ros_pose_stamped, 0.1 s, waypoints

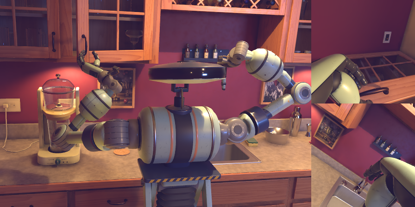R 303 -259 1443, 30 0 -96, 96 0 30, 96, tips 15 -12 123, 21 106 124, 4 106 125, -13 107 122. L 503 332 1538, 78 7 63, 10 -99 -1, 31, tips 16 -24 124, 21 -70 125, 4 -69 125, -13 -70 121. Camera -1094 326 1709, 95 -20 -25, -19 -98 4
right_pose: {position: {x: 0.3027, y: -0.2585, z: 1.4433}, orientation: {x: 0.701, y: 0.698, z: 0.105, w: 0.107}}
right_gripper: {position: 0.0960}
right_thumb: {thumb_x: 0.0149, thumb_y: -0.0120, thumb_z: 0.1231}
right_index: {index_x: 0.0211, index_y: 0.1056, index_z: 0.1242}
right_middle: {middle_x: 0.0039, middle_y: 0.1063, middle_z: 0.1253}
right_ring: {ring_x: -0.0125, ring_y: 0.1067, ring_z: 0.1216}
left_pose: {position: {x: 0.5026, y: 0.3321, z: 1.5378}, orientation: {x: -0.432, y: -0.016, z: -0.900, w: 0.050}}
left_gripper: {position: 0.0308}
left_thumb: {thumb_x: 0.0156, thumb_y: -0.0237, thumb_z: 0.1240}
left_index: {index_x: 0.0208, index_y: -0.0696, index_z: 0.1253}
left_middle: {middle_x: 0.0040, middle_y: -0.0694, middle_z: 0.1250}
left_ring: {ring_x: -0.0126, ring_y: -0.0704, ring_z: 0.1214}

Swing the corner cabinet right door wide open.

right_pose: {position: {x: 0.3027, y: -0.2585, z: 1.4427}, orientation: {x: 0.700, y: 0.698, z: 0.105, w: 0.107}}
left_pose: {position: {x: 0.5190, y: 0.3123, z: 1.4766}, orientation: {x: -0.398, y: -0.020, z: -0.915, w: 0.060}}
left_gripper: {position: 0.0307}
left_thumb: {thumb_x: 0.0155, thumb_y: -0.0232, thumb_z: 0.1240}
left_index: {index_x: 0.0208, index_y: -0.0695, index_z: 0.1255}
left_middle: {middle_x: 0.0043, middle_y: -0.0688, middle_z: 0.1252}
left_ring: {ring_x: -0.0125, ring_y: -0.0709, ring_z: 0.1211}
